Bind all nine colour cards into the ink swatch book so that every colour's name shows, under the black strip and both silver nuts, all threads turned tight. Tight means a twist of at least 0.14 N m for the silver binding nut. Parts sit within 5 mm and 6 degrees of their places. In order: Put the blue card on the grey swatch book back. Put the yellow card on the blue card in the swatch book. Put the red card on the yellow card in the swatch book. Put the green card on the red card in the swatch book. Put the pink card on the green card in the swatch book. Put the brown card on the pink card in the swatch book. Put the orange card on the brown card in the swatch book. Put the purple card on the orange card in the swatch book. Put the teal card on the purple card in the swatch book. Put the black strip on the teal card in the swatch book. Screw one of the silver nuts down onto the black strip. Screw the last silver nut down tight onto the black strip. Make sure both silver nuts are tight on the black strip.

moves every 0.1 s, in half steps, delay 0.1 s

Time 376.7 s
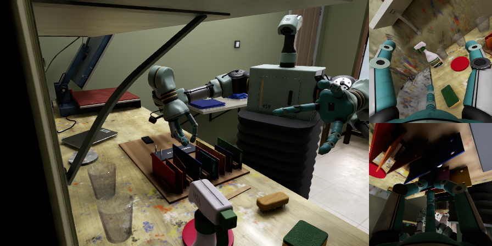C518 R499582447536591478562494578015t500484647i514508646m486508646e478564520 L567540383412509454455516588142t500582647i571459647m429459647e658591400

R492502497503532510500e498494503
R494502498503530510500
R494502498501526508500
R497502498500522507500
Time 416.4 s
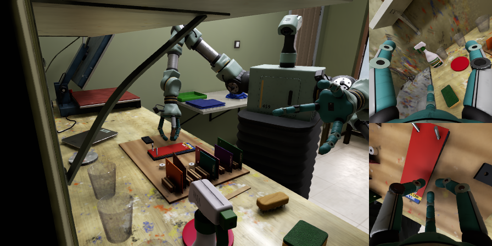C518 R481599496499592460468537587025t500480647i517510647m482511647e495485555 L567540383412509454455516588142t500582647i571459647m429459647e658592400

R505478506457504481500t500503499i496498499m504498499
R502480504451504476500t500507497i492495496m508495496
R500482503447504474500t500501500i499499500m502499500
R501484496449502472500t500504498i495497497m506496497
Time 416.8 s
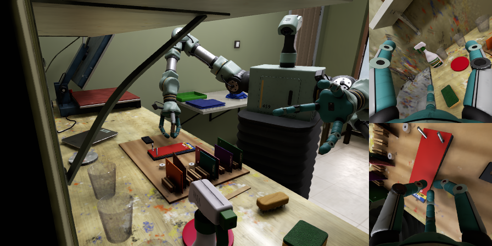C518 R482595496506581442474557578013t500485645i512507645m487508645e493498579 L567540383412508454455516588142t500582647i571459647m429459647e658592400

R500488490451502469500t500498501i502501501m498501501
R499488482453498463500t500504499i495497498m505497498
R497488473454496454500t500497502i504503503m495503503
R500486456462494440500
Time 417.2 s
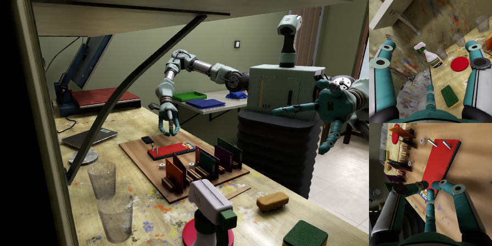C518 R482593495517561422487580559008t500487645i510506644m490506644e492525600 L566540384412508454455516588142t500582647i571459647m429459647e658592400

R504484441476494428500i505503503
R516484435498496429500
R526484437519498437500
R541484444538504448500
